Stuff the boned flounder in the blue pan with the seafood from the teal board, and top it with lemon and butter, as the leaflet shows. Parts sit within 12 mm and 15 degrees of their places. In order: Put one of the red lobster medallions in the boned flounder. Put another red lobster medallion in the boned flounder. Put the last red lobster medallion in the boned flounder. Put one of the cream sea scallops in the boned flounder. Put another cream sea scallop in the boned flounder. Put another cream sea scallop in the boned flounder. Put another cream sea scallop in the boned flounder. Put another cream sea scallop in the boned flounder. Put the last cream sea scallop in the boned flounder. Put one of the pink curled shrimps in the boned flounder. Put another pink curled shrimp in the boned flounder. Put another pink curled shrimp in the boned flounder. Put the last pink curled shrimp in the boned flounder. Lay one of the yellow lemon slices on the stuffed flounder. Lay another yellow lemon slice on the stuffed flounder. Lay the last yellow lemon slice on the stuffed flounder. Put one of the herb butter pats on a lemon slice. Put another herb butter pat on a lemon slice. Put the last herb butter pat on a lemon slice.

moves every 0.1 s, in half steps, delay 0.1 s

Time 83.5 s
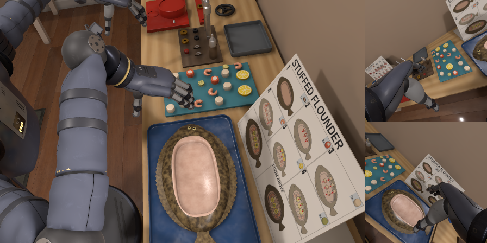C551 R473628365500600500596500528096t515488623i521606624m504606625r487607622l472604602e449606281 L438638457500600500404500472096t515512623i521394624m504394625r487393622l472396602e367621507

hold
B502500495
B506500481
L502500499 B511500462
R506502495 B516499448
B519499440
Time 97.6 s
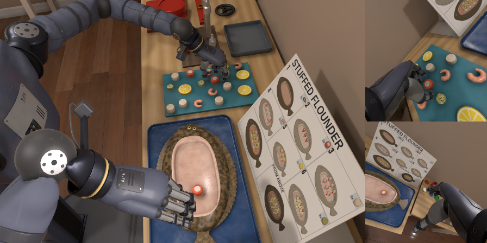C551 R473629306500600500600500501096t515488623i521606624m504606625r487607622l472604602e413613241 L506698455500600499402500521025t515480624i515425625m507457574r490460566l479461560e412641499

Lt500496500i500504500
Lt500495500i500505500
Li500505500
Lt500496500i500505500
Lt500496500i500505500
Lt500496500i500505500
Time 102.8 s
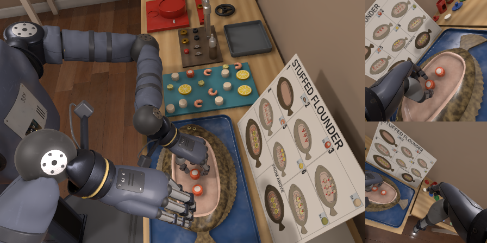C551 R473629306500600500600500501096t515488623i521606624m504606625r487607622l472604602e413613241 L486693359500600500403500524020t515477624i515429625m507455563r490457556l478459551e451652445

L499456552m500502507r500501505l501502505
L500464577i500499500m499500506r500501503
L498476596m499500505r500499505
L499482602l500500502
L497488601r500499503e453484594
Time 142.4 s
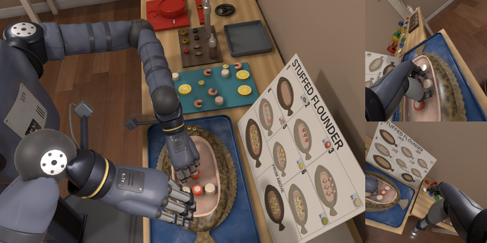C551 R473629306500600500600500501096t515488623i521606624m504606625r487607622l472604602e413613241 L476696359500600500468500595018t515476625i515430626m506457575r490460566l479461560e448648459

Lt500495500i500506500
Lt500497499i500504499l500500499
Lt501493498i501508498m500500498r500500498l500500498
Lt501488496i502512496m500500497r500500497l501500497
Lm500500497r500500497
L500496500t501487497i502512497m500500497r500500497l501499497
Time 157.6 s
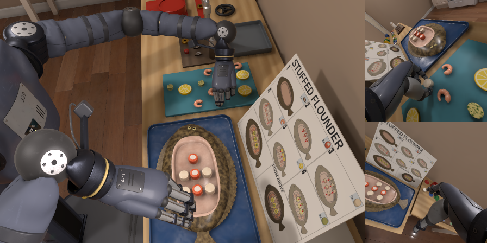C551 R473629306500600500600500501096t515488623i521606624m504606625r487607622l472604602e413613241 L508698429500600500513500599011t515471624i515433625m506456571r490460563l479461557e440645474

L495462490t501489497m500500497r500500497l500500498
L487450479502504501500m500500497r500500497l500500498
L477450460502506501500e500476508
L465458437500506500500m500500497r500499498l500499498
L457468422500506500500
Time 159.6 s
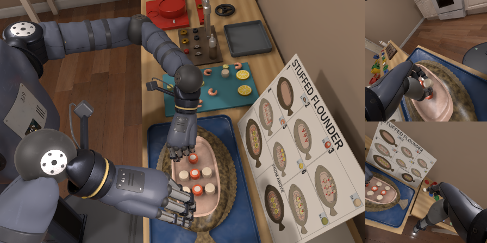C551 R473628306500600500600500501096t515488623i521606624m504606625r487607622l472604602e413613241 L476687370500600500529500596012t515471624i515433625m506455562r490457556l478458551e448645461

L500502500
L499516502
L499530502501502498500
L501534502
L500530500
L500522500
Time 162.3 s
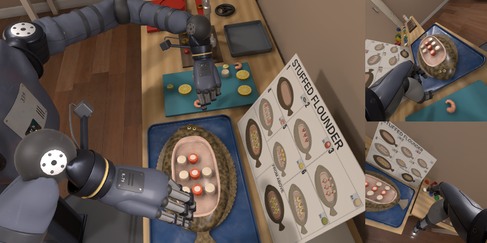C551 R473628306500600500600500501096t515488623i521606624m504606625r487607622l472604602e413613241 L495682416500600500487500599023t515479624i515427625m506457574r490460566l479461559e432640484

L542502596500474500500e479488523
L542506596500474500500
L542506596500474500500
L541510598502474501500
L542514596502474501500
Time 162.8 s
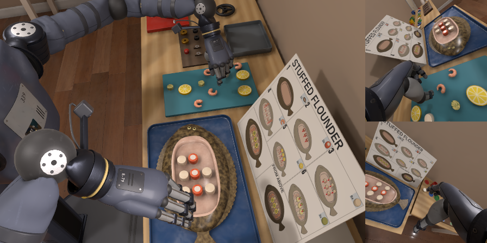C551 R473628306500600500600500501096t515488623i521606624m504606625r487607622l472604602e413613241 L506683440500600499465501594023t515479624i515427625m506457574r490460566l479461559e427639490

L537516584500472500500
L529518569501474498500
L521518548502482499500
L512516529502488501500
L507510512500494500500
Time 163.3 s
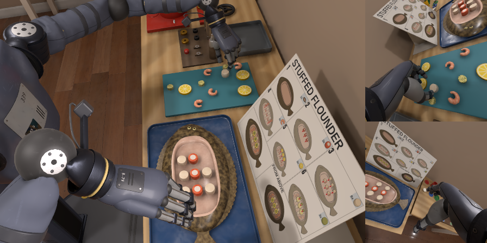C551 R473628306500600500600500501096t515488623i521606624m504606625r487607622l472604602e413613241 L515687461500600499445500583023t515479624i515427625m506457574r490460566l479461559e426640490

Le498496501
hold
hold
L499518498
L501536498502500499500
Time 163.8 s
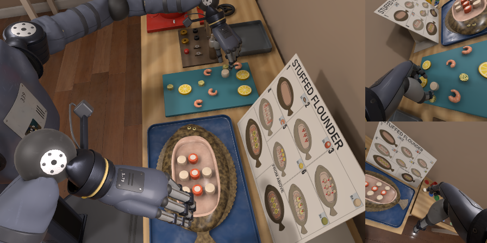C551 R473628306500600500600500501096t515488623i521606624m504606625r487607622l472604602e413613241 L515689462500600499442500582023t515479624i515427625m506457574r490460566l479461559e426639490

L501540498
L500534500
L500524500
L498514499
hold
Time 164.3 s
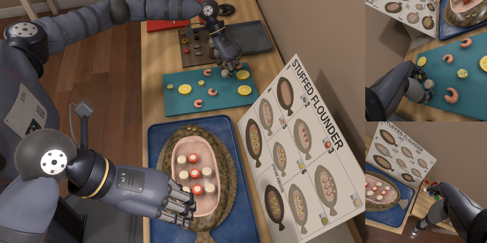C551 R473628306500600500600500501096t515488623i521606624m504606625r487607622l472604602e413613241 L516698462500600500442500582023t515479624i515427625m506457574r490460566l479461559e426643489

L500502500
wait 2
L500498500t500496500i500504500
Lt500495500
Lt500495500i500505500
Lt500496500i500505500
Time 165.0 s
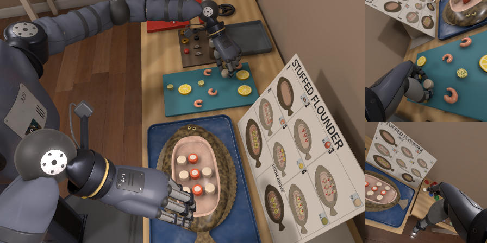C551 R473629306500600500600500501096t515488623i521606624m504606625r487607622l472604602e413613241 L515698462500600500443500582020t515477624i515428625m506457574r490460566l479461559e426644489

L500500500t500496500i500505500
Lt500496500i500505500
Lt500497499i500503499
Lt500493498i501507498m500500498r500499498l500500499
Lt501489497i502511497m500500497r500500497l500500497
Lm500500497r500500497
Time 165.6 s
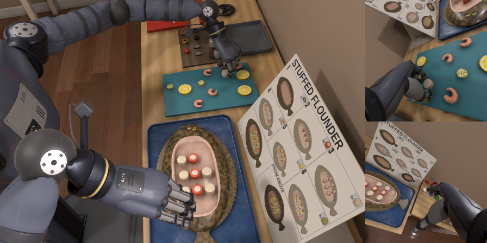C551 R473628306500600500600500501096t515488623i521606624m504606625r487607622l472604602e413613241 L515698462500600500442500582013t515473624i515433625m506457573r490460566l479461559e426644489

L500498500t501489497i501511497m500500497r500500497l501499497
L500488500i501511497m500500497r500500497
L499476498m500500497r500500497l501499498
L496464486m500500497r500500497l500500498
L492456470500502500500
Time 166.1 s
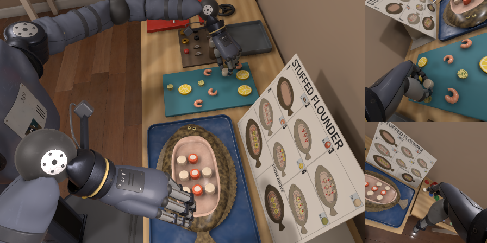C551 R473629306500600500600500501096t515488623i521606624m504606625r487607622l472604602e413613241 L516696462500600500442500582012t515472624i515434625m506457568r490460561l479460555e426643490

L486456448m500500497r500499497l500500498e498480508
L481462425500502500500e500478506
L475470409499504502500
L475478403m500499498r499499499l500499499
L474484398498504499500
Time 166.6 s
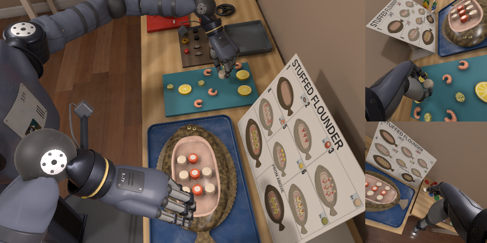C551 R473628306500600500600500501096t515488623i521606624m504606625r487607622l472604602e413613241 L511685446500600501444500583012t515472624i515434625m507457564r490459557l479460552e425638491

L474488398
L474490400500502500500r500498499
L474492398500504500500e525494478
L474496398
L474498398498504501500
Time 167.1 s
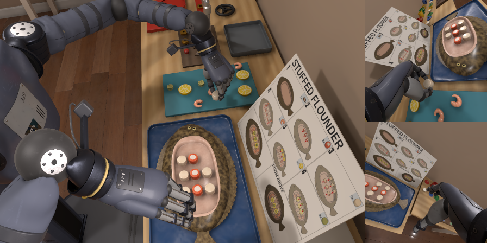C551 R473628306500600500600500501096t515488623i521606624m504606625r487607622l472604602e413613241 L505682421500600500446500584012t515472624i515434625m507455563r490457556l478459551e431638487

L474502400
L474502400500502500500
L474504398501504498500
L474508400e539498447
L477512411498502499500
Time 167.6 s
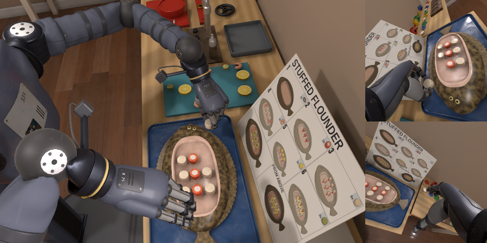C551 R473628306500600500600500501096t515488623i521606624m504606625r487607622l472604602e413613241 L498683390500600500449500586012t515472624i515434625m507455563r490457556l478459551e440639476

L480514427498504499500
L486518450
L492516470
L497510489
L499504498
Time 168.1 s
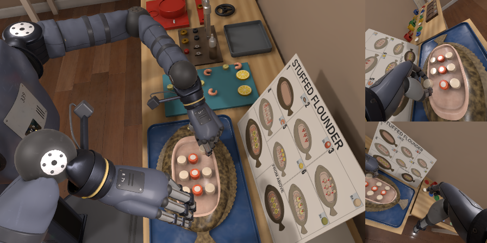C551 R473629306500600500600500501096t515488623i521606624m504606625r487607622l472604602e413613241 L493687372500600500451500587012t515472624i515434625m507455563r490457556l478459551e447641465

hold
hold
L500514500502500501500
L499530502
L499536502
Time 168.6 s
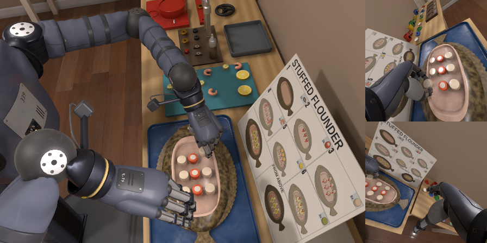C551 R473628306500600500600500501096t515488623i521606624m504606625r487607622l472604602e413613241 L493688372500600500451500587012t515472624i515434625m507455563r490457556l478459551e447642465

L499530502
L500522500
L500514500
L500506500
hold
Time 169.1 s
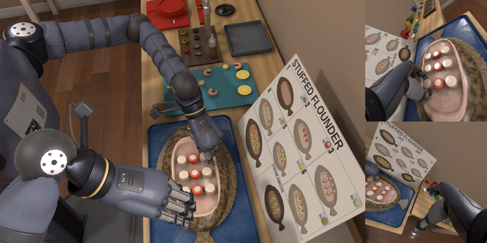C551 R473629306500600500600500501096t515488623i521606624m504606625r487607622l472604602e413613241 L493696372500600500451500587012t515472624i515434625m507455563r490457556l478459551e446645464

hold
L500500500t500492498i501509498
L500502500t500497499i500503499
L500500500t500501500i500499500
L500494500t500502500i500498500
L500478500t500503500i500497500
L499464504t500504500i500496500
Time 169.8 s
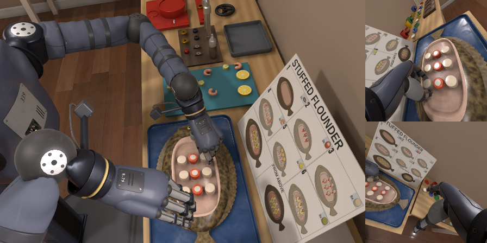C551 R473629306500600500600500501096t515488623i521606624m504606625r487607622l472604602e413613241 L493696372500600500451500587015t515474624i515432625m507455563r490457556l478459551e446645464

L501456525500502500500t500504500i500496500m500501505r500502504l500501502
L504456549500504500500t500503500m500502507r500501503l500502505
L507462575500504500500m500501507r500502506l500501504e474474553
L506472592499504502500i500499500m500500506r500501504
L507482600499506502500t500501500r500500504l501500502
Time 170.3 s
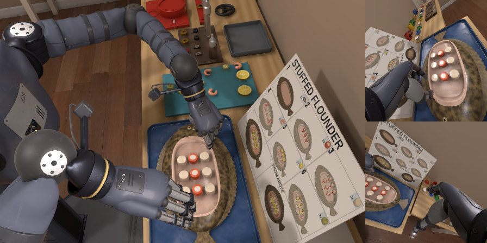C551 R473629306500600500600500501096t515488623i521606624m504606625r487607622l472604602e413613241 L494685382501600500453500588021t514478624i515427625m507457569r490459560l478460555e443640472

L507488600500506500500r500500502
L507492600500504500500m500499502r500500502l500500502
L507496600501504502500r500500502l500500502
L509498601501506502500r500500502e461490538
L510500599500506500500r500501501
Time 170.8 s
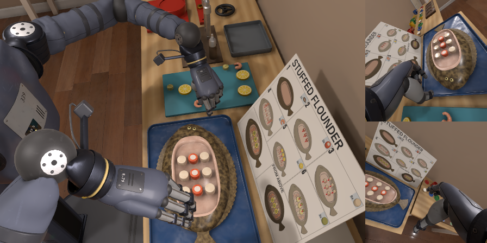C551 R473629306500600500600500501096t515488623i521606624m504606625r487607622l472604602e413613241 L495682407500600500457500590023t514479624i515427625m507457574r490459564l478460558e430638487

L507502600500506500500l501501501
L507504600
L507506600502504501500
L507508600502506501500
L508510598500506500500e481494513
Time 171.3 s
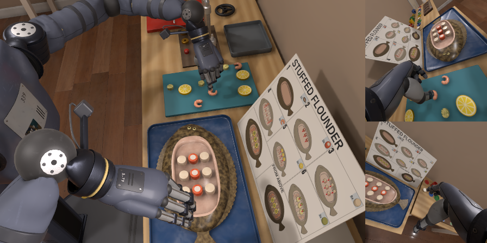C551 R473628306500600500600500501096t515488623i521606624m504606625r487607622l472604602e413613241 L498682435500600500461500592023t514479624i515427625m507456574r490460566l479461560e420638495

L509514597500504500500
L507516588500504500500
L505518573502506501500
L504518549502504501500
L502516528
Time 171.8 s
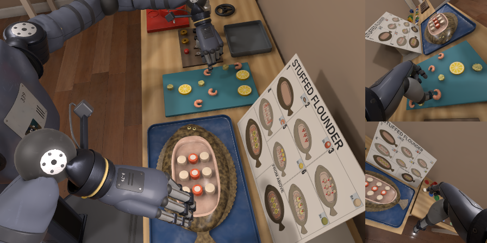C551 R473628306500600500600500501096t515488623i521606624m504606625r487607622l472604602e413613241 L499686462500600500467500594023t514479624i515427625m507456574r490460566l479461560e417638497

L500510513
hold
L500500500
hold
L500502500500502500500t500503500i500498500
L500520500
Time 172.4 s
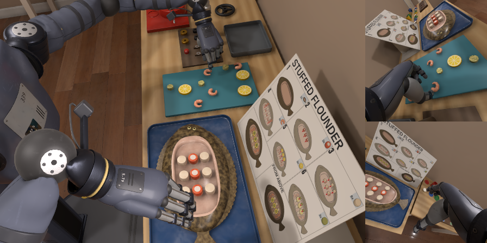C551 R473628306500600500600500501096t515488623i521606624m504606625r487607622l472604602e413613241 L500689466500600500467500594023t514479624i515427625m507456574r490460566l479461560e417638497

L501536498t501502500
L501542498
L500538500
L500526500
L500516500501500498500
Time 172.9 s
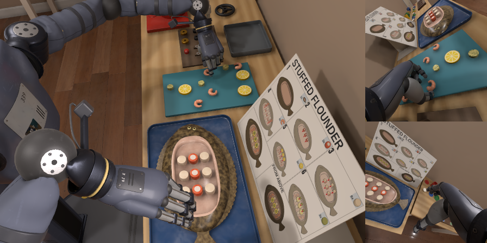C551 R473629306500600500600500501096t515488623i521606624m504606625r487607622l472604602e413613241 L500697466499600500468500595027t515482624i515425625m507456574r490460566l479461560e418642495

hold
hold
hold
Lt500495500i500505500
hold
Li500505500
